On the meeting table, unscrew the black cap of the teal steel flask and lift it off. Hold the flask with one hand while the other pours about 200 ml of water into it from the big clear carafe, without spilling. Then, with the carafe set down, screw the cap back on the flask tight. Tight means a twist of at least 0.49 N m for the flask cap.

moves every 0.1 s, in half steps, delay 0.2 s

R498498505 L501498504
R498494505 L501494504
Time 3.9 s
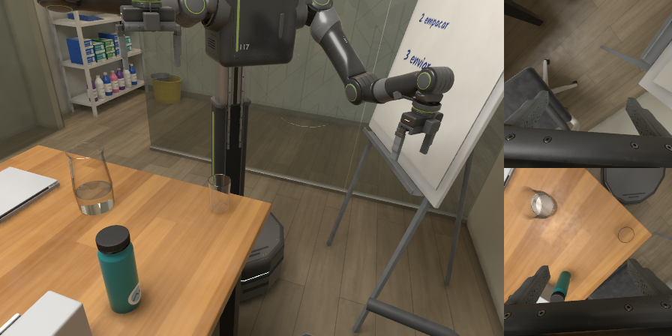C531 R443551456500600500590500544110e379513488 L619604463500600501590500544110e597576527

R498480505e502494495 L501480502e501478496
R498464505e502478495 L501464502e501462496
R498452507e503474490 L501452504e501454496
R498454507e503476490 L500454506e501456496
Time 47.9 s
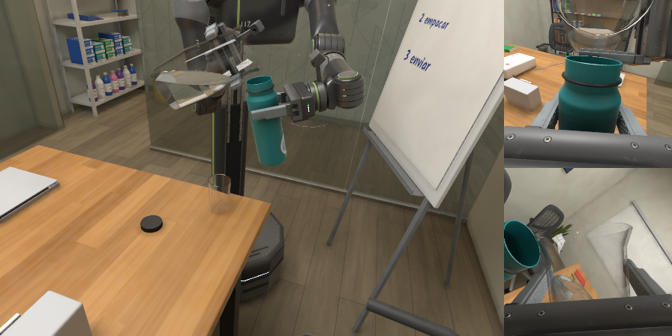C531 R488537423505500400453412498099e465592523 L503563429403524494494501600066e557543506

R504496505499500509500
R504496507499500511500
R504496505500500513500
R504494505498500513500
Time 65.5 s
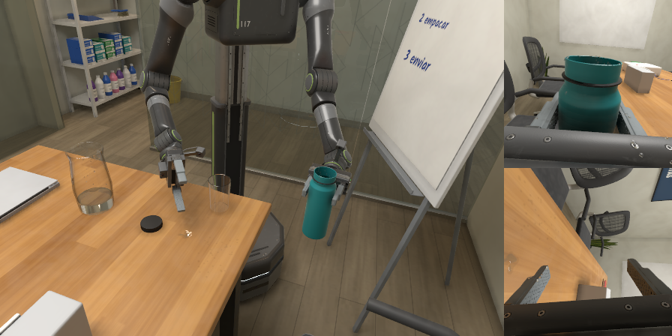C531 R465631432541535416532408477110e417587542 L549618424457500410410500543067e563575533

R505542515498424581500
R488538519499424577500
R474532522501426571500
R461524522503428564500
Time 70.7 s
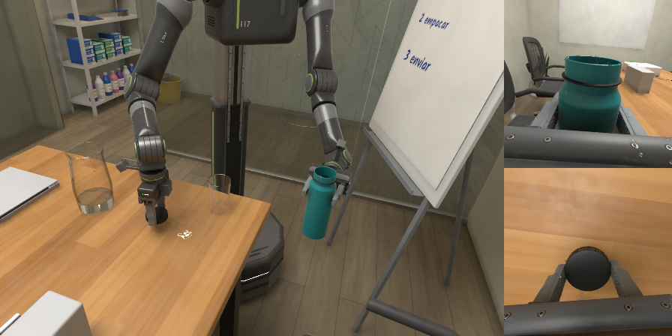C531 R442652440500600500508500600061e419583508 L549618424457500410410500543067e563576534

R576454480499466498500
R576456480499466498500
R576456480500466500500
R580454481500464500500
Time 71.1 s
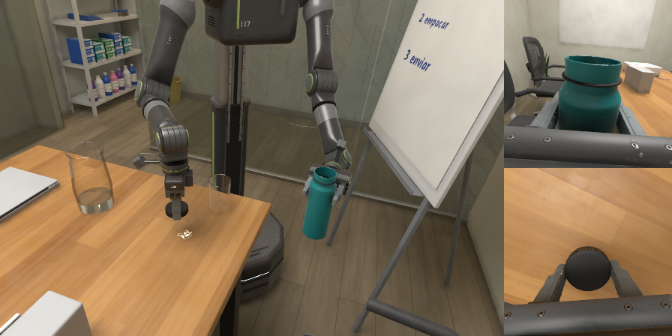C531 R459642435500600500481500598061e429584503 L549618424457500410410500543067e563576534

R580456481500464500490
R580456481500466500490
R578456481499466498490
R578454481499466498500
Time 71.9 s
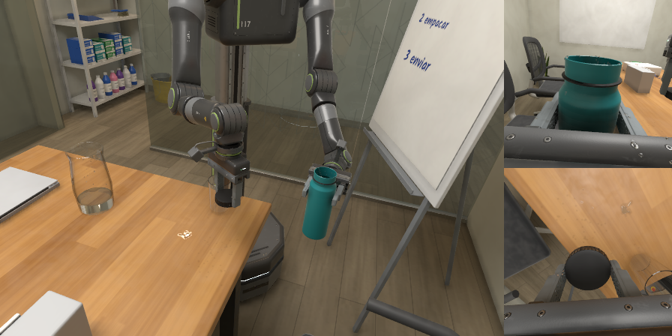C531 R494623426501600500433500574060e458581489 L549618424457500410410500543067e563576534

R578454486497466499500
R578454488497466499500
R577454490500466500500
R574454494500464500500
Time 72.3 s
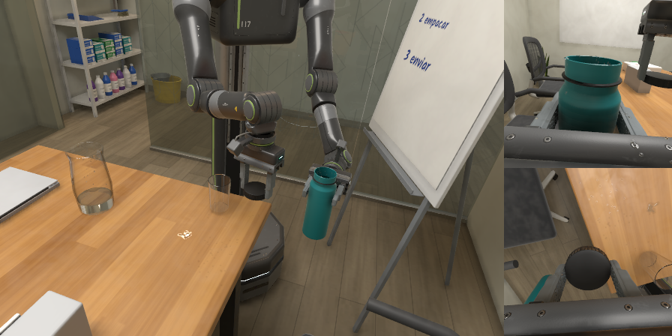C531 R511613422501600500415501553060e472574483 L549618424457500410410500543067e563576534

R573456498498464501500
R570456501498466501500
R568458506500466500500
R564462514500466500500
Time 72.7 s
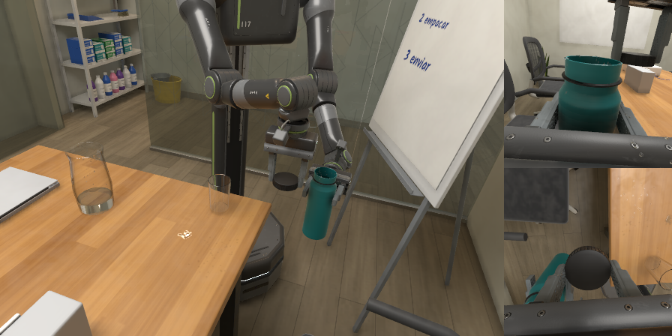C531 R530602420500600500403500525060e489562478 L549618424457500410410500543067e563576534

R561468523499466498500
R555476530499464498500
R546488535500466500500
R536498536500470500500
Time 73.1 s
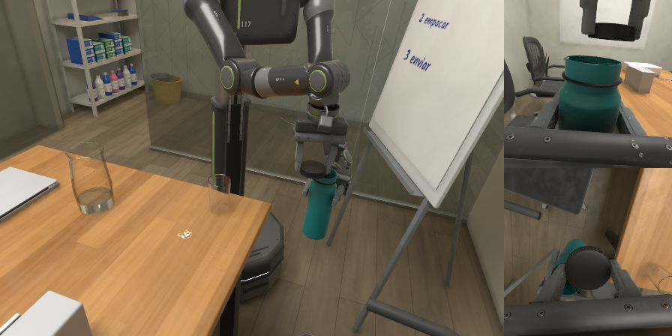C531 R545595423501600500400501498060e498556478 L549618424457500410410500543067e563576534

R526506531500474500500
R515512526500478500500
R506516517500482500500
R498516507500488500500
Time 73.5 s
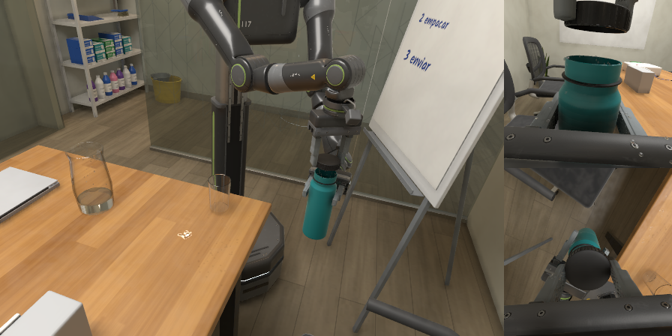C531 R552595429500600500403500478060e502556482 L549618424457500410410500543067e563576534

R496514501500494500500
R496510501
R497504503
R499500504
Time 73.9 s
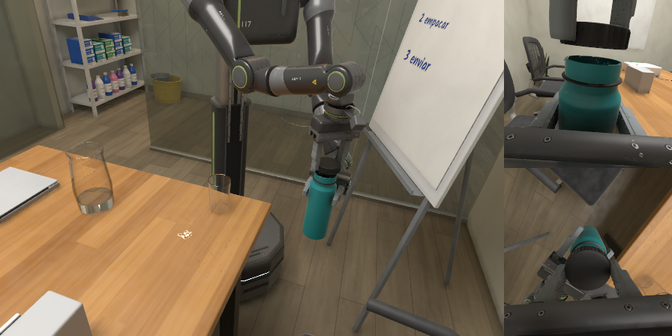C531 R553599431500600500405500468060e502558483 L549618424457500410410500543067e563576534

hold
hold
hold
hold
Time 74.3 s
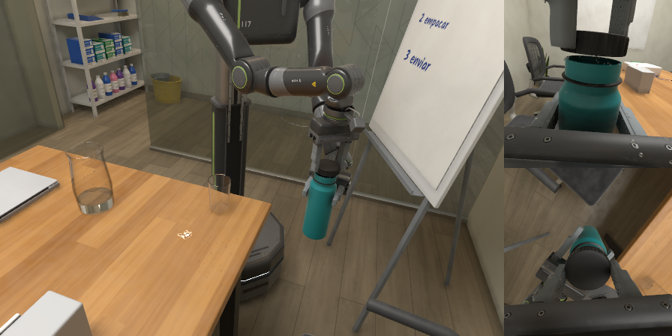C531 R553600431500600500405500468060e502558484 L549618424457500410410500543067e563576534

R495496504
hold
hold
hold
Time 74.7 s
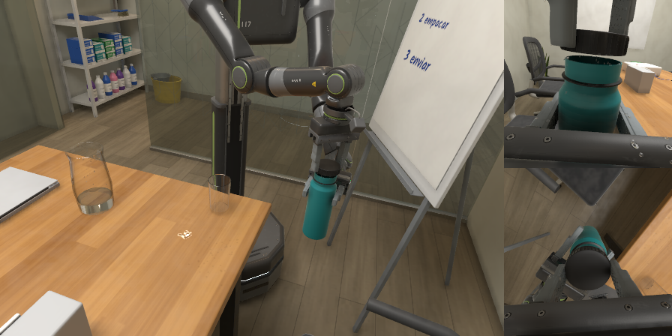C531 R552600431500600500405500468060e502558484 L549618424457500410410500543067e563576534

R499506503
R499514503
R499514503
R499510503
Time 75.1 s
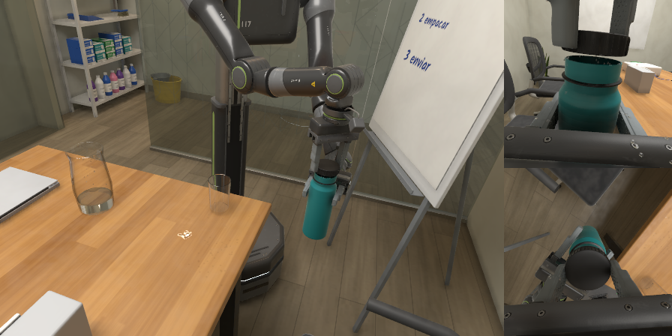C531 R552600431500600500405500468060e502558484 L549618424457500410410500543067e563576534

R499508503498506501500
R497510503498514501500
R497510503497518499500
R496510501497518499500
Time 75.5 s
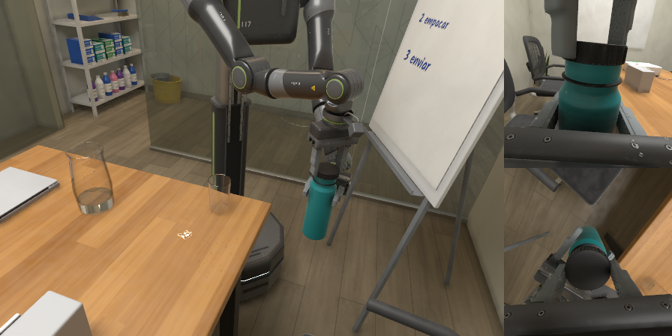C531 R553603431500600501405500469060e502558484 L549619424457501410410500543067e563576534

R496512501498516501500
R498512501498516501500
R499512503497516499500
R498512505497516499500
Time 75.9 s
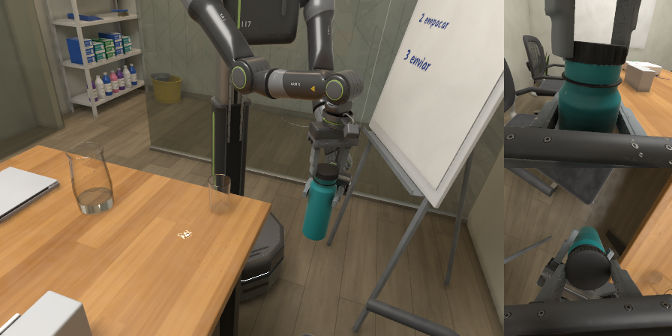C531 R552603431500600501402500482060e502558483 L550619425457501410410500543066e563576534

R498512505
R498512505497504499500
R497510503
R497510503498502501500
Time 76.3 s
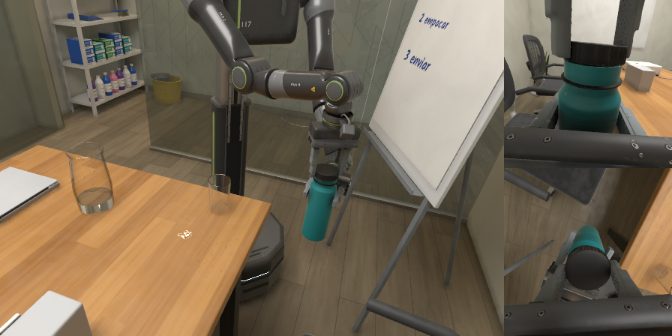C531 R552603431500600501400500490060e502558484 L550619425457501410410500543066e563576534

hold
hold
hold
R499506504497504499500
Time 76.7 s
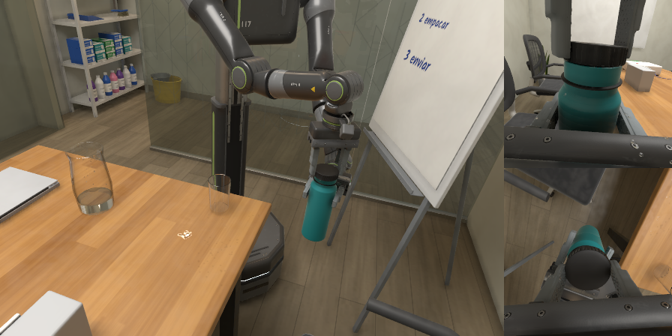C531 R552603431500600501400500491060e502558484 L550619424457501410410500543066e563576534

R500504506
R498504507497506499500
R496506506500506500500
R494506502500506500500
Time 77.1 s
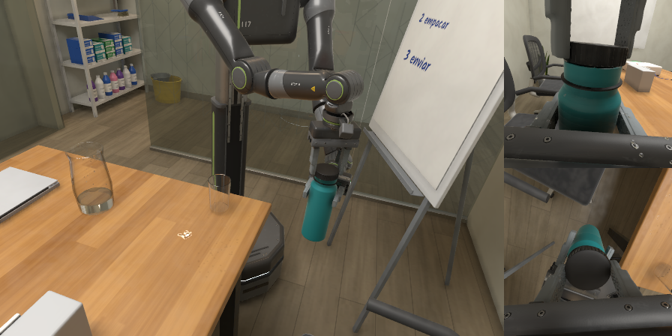C531 R553603431500600500400500493060e502558484 L550619424457501410410500543066e563576534

R494508500498506501500
R496508499498506501500 L497488503497498499500
R496510499498508501500
R497508499498508501500
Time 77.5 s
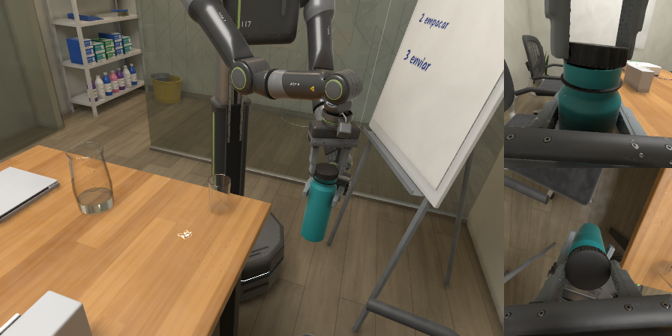C531 R552603431500600500400500497060e502559484 L549619424457501410410500543066e563576534

R500508500498506501500
R503508503498506501500
R501508504498506501500
R499508504497506499500 L495484504
